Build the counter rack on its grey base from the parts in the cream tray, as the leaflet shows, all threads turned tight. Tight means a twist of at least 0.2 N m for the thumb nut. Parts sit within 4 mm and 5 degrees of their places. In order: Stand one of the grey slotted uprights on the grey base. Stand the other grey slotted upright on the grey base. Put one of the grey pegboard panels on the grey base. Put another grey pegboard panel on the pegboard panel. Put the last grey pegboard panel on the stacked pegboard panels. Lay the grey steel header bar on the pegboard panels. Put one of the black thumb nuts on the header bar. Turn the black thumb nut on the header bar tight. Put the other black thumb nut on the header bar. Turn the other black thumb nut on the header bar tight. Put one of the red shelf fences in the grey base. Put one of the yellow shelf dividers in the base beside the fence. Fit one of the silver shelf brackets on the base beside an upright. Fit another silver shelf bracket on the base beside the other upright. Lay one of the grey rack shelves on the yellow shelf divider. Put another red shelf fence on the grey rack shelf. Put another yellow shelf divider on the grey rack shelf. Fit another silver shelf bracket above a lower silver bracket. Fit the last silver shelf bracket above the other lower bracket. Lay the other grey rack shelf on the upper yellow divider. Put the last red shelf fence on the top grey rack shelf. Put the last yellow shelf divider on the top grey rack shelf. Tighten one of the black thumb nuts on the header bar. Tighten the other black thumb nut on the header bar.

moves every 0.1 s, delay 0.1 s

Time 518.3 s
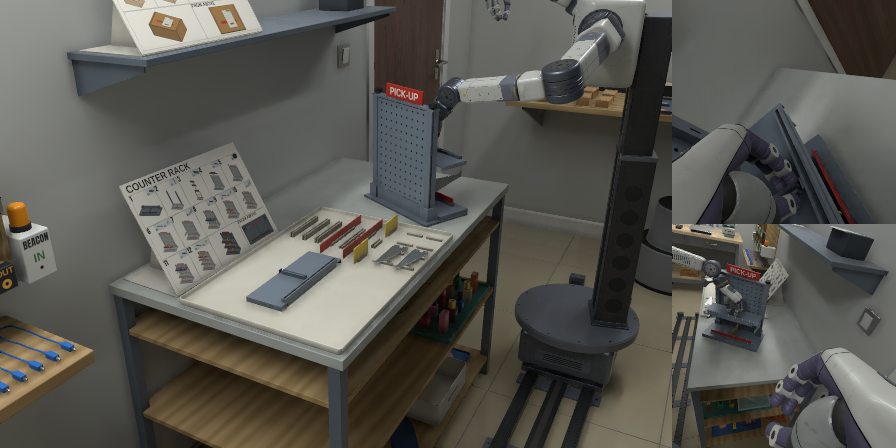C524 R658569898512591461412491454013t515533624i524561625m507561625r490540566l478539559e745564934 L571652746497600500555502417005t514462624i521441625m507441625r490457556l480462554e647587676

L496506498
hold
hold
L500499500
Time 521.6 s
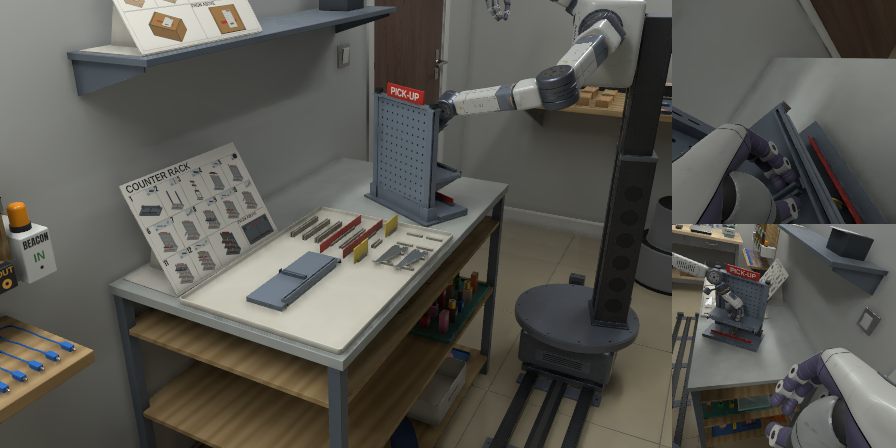C524 R658569898512591461412491454013t515533624i524561625m507561625r490540566l478539559e745564934 L568661744496600498554501416014t515466624i522437625m507437625r490457556l479462554e646591679

L500501500t500506500i501501500r500503505l500499503
Lt501504500i501502500r500502505l500499503
Lr500501504l500500501
Lt501499500i501501500r500500504l500499501
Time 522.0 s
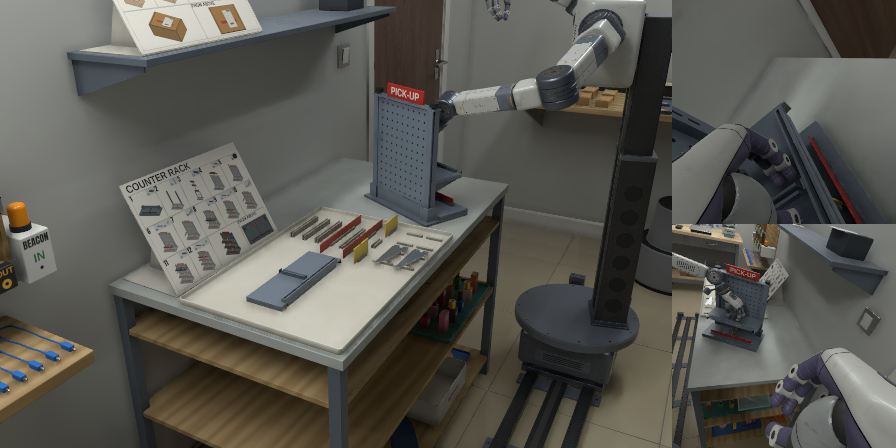C524 R658569898512591461412491454013t515533624i524561625m507561625r490540566l478539559e745564934 L568661745496600498554501416024t515474624i523435625m507434625r490460562l479461558e646591679

Lt501491499i500503499m499503499r500500501l501499499
Lt501485497i499506498m499506498r500500497l501499498
Lt501484496i499507498m499507498r500500497
Lt499505501i501497501m500497501r500500502l500500501
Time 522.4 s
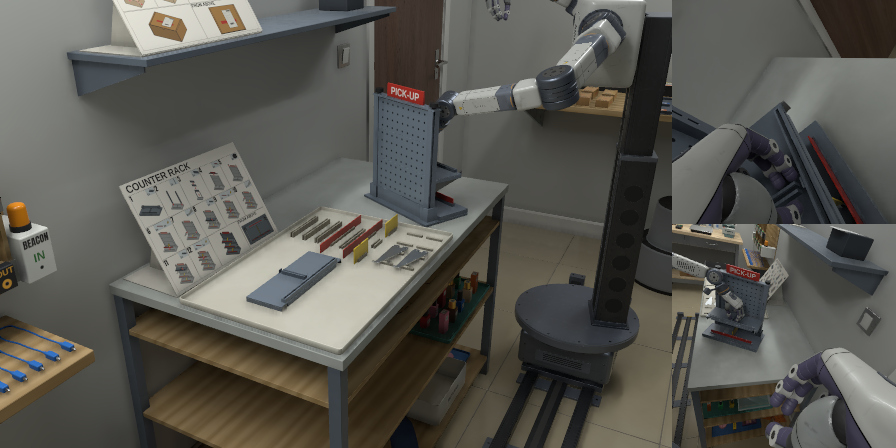C524 R658569898512591461412491454013t515533624i524561625m507561625r490540566l478539559e745564934 L568661744496600498554501416014t516467623i523438624m506437624r490460564l479461558e646591679

Lt499510503i501495502r500500502
L500500500t499511503i501494502m501495502r500500502
Lr500500501l500500501
L500500499i500499500
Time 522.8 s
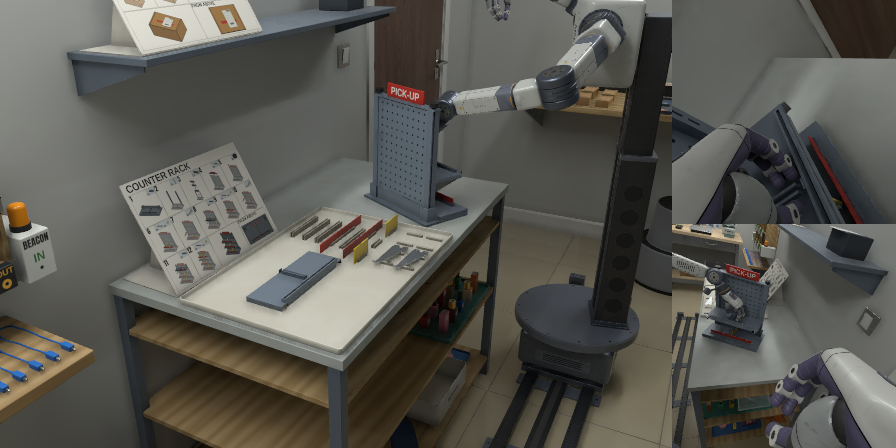C524 R658569898512591461412491454013t515533624i524561625m507561625r490540566l478539559e745564934 L568661745496600498554501416021t515471624i524435626m506435625r490460565l479461559e646591679

L500496499i500501499
L500491499t500503500m500501499
L500483500t500500499
L500479500t500498499
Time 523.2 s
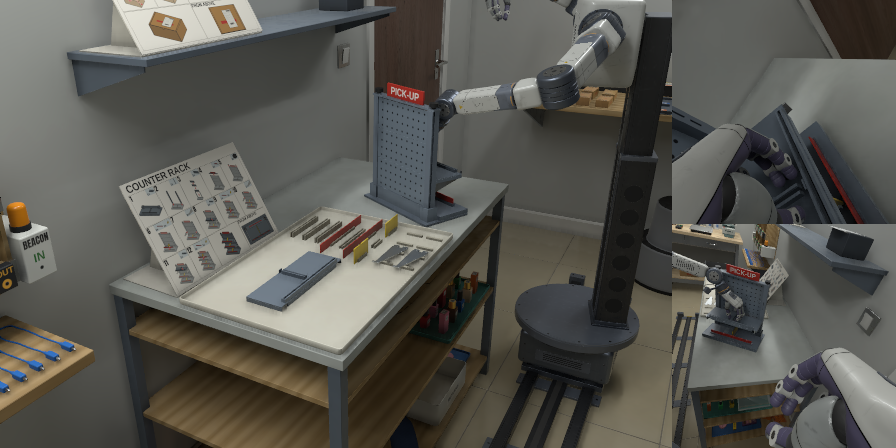C524 R658569898512591461412491454013t515533624i524561625m507561625r490540566l478539559e745564934 L568658744496600498554501416025t515475625i524435625m507435625r490460566l479461559e646590678

L500482500t500497499
L500488501t500498500
hold
hold
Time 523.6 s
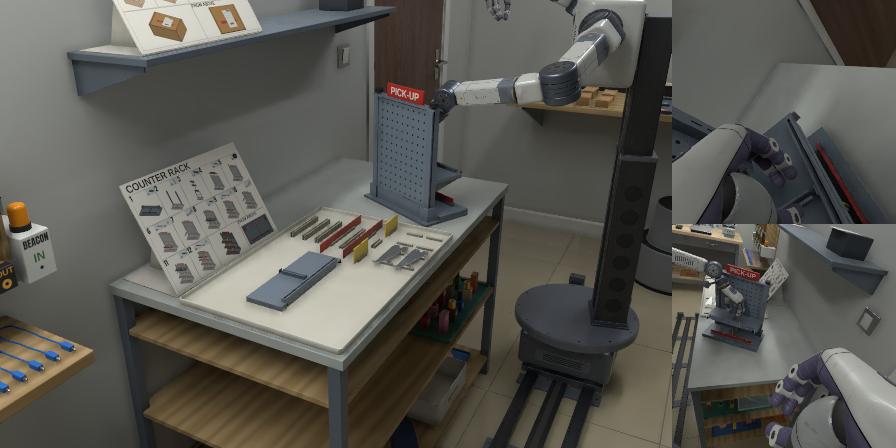C524 R658569898512591461412491454013t515533624i524561625m507561625r490540566l478539559e745564934 L568652745495600498554501416022t515472624i524435625m507435625r490460566l479461559e646588677

hold
hold
L500496502500501500500t500496500i500503500m500503500
L500490505t500495500i500504500m500504500
L500479510501503499500t500498500i500502500m500501500
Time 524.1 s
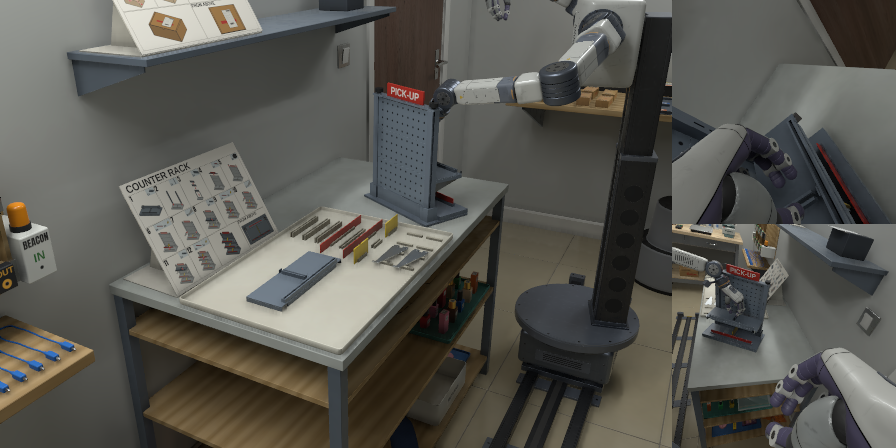C524 R658569898512591461412491454013t515533624i524561625m507561625r490540566l478539559e745564934 L568652745496600498554501416021t515471624i524435625m507436625r490460566l479461559e646588677

L501469515501505498500t501491498i499504499m499503499r500500499l500500499
L501458519502507498500t500499500i499500500m499500500r499500500l500501500
L501451521502507498500t501491497i499504499m500504499r500500499l500500499e488489506
L501448520503507498500t501485495i499507498m500507498r500500497l501500497e487488507
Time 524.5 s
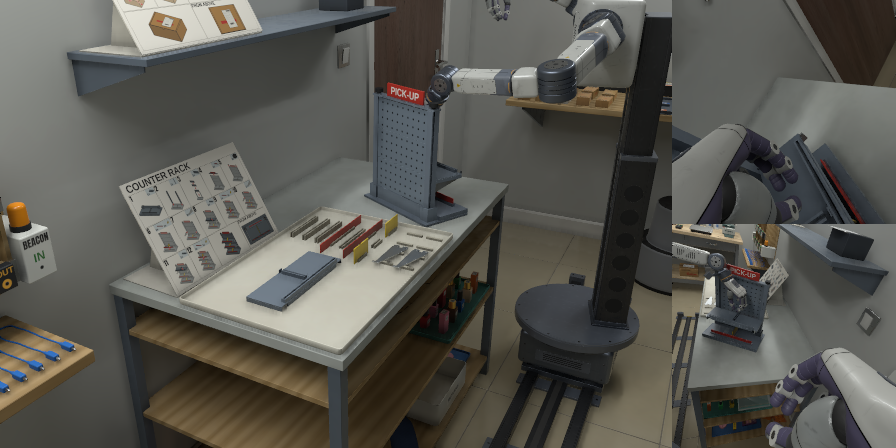C524 R658569898512591461412491454013t515533624i524561625m507561625r490540566l478539559e745564934 L568640750497600500549501413010t516464624i523439625m506439624r490460565l478461559e644586678

L502445519503507497500t500503501i501498501m500499501r500500501l501500500e486488509
L502445517502507497500t500500501i500499500m500500501r500500501e485489511
L501444514502507497500t499510503i501497501m500497501r500500502l500500502e484488512
L500443508502507497500e485485511
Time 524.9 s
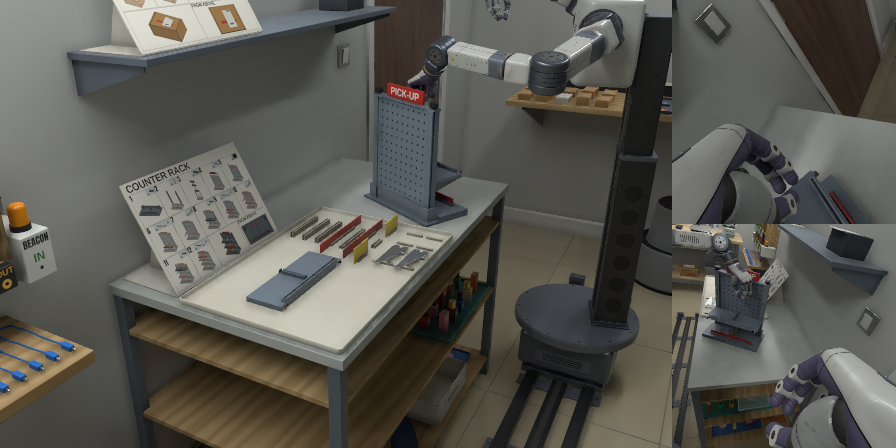C524 R658569898512591461412491454013t515533624i524561625m507561625r490540566l478539559e745564934 L569619758501600504540503409005t516461623i523440625m506441625r490460565l479461559e639582682

L500444502502506496500m500499501
L499452494502504496500
L498462489502502497500t500501500
L497475486501500498500
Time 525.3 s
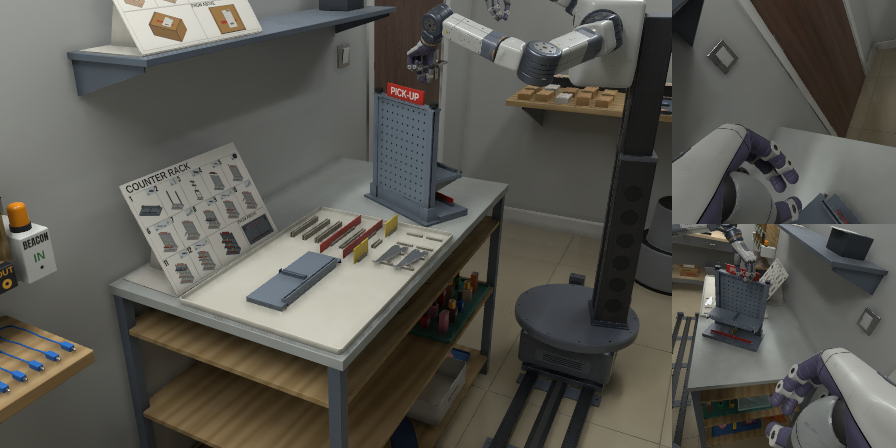C524 R658569898512591461412491454013t515533624i524561625m507561625r490540566l478539559e745564934 L569598759506600506533504406011t515466624i524440625m506440626r490460566l479461559e633576686

L497485488500499498500
L498495493
hold
hold
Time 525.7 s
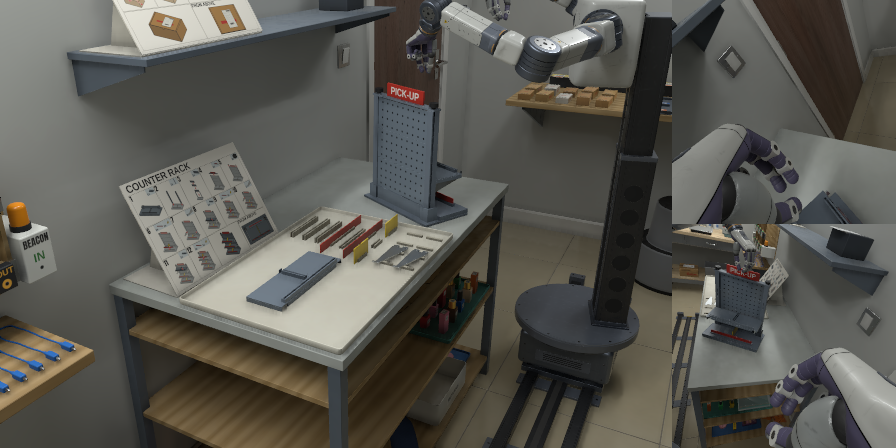C524 R658569898512591461412491454013t515533624i524561625m507561625r490540566l478539559e745564934 L568591755508599507534504406011t515466624i524440625m506440626r490460566l479461559e633574686

hold
hold
hold
L499501500
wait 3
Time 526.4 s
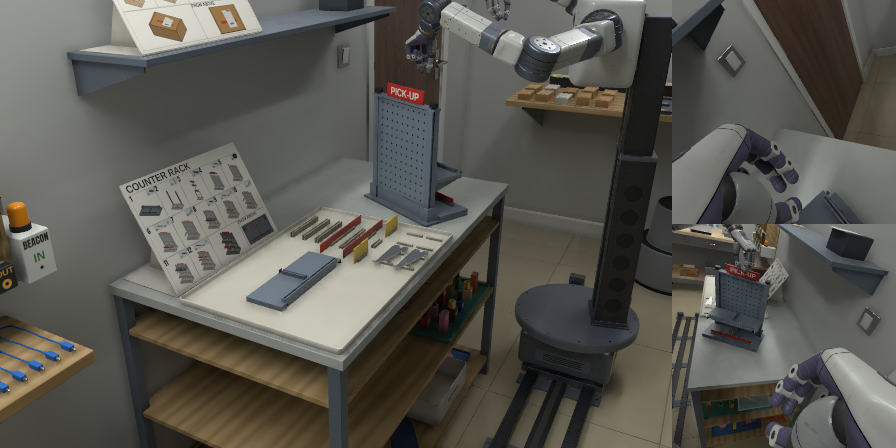C524 R658569898512591461412491454013t515533624i524561625m507561625r490540566l478539559e745564934 L568591755508599507534504406011t515466624i524440625m506440626r490460566l479461559e633574686

hold
B502506500
B504516499
B507528498
B510539497
